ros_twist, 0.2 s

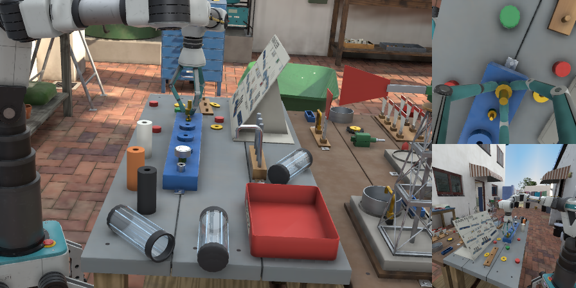R 541 -136 58, 0 0 -100, 86 -51 0, 22, tips 0 -19 198, 16 8 199, -14 8 198. Base. Camera -60 -1663 574, 39 85 -36, 92 -40 6

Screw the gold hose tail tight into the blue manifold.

twist: {linear: {x: 0.000, y: 0.000, z: 0.000}, angular: {x: 0.02, y: -0.02, z: -2.00}}
gripper: {position: 0.007}
thumb: {thumb_x: 0.000, thumb_y: 0.000, thumb_z: 0.000}
index: {index_x: 0.000, index_y: 0.000, index_z: 0.000}
middle: {middle_x: 0.000, middle_y: 0.000, middle_z: 0.000}
cmd_vel: {linear: {x: 0.000, y: 0.000}, angular: {z: 0.00}}
